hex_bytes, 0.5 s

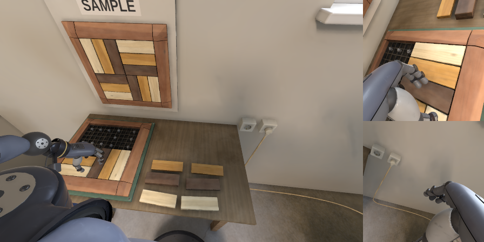R 463 269 76, 0 100 0, 41 0 91, 96, tips 15 -12 123, 21 106 124, 4 106 125, -13 107 122, -28 104 102. L -383 583 289, -13 98 -12, -73 -18 -66, 54, tips 15 -12 124, 24 -81 125, 6 -81 125, -10 -40 66, -21 -39 60. Base. Head 24 47. Camera 655, 0 73 68, 100 0 0

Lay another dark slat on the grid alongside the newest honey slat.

8008008008008008000008008008008008008008008008008008008008008008009A768C7BF86C744C6E71E800800800800800800800800800800800800800800800800800800800800
